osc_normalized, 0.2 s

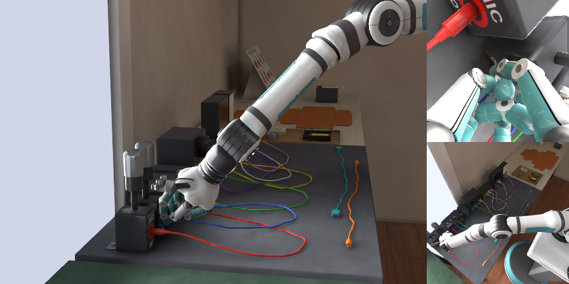R 762 384 40, 62 -17 -77, 1 -97 22, 16, tips 0 14 124, 3 -7 142, 0 15 145, 15 -11 103, 22 8 80. Base. Camera 407 1730 519, 18 -96 -21, -98 -19 0

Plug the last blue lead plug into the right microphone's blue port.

[-0.002, 0.000, -0.002, 0.000, 0.000, 0.000, 0.77, 0.000, 0.000, 0.000, 0.000, 0.000, 0.000, 0.000, 0.000, 0.000, 0.000, 0.000, 0.000, 0.000, 0.000, 0.000, 0.000, 0.000, 0.000]
